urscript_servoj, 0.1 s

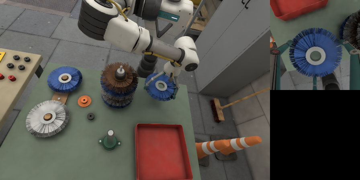R joints 112 8 -104 117 -80 72 50, 296 93 141, 0 0 -100, -56 -83 0, 175, tips 0 -99 198, 88 51 196, -88 50 196. Torso joints 287. Base. Camera 785 -73 782, -54 3 -84, -22 96 17
servoj([1.9498, 0.1326, -1.8224, 2.0444, -1.4027, 1.2617, 0.8742])
rq_move(0)
set_thumb([0.000, -0.099, 0.198])
set_index([0.088, 0.051, 0.196])
set_middle([-0.088, 0.050, 0.196])
set_torso([0.287])
set_base([0.000, 0.000, 0.0000])

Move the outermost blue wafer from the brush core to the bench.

servoj([1.8937, 0.1094, -1.8836, 2.0368, -1.4862, 1.2176, 0.9013])
rq_move(2)
set_thumb([0.000, -0.077, 0.204])
set_index([0.059, 0.035, 0.205])
set_middle([-0.057, 0.032, 0.205])
set_base([0.000, 0.000, -0.0001])
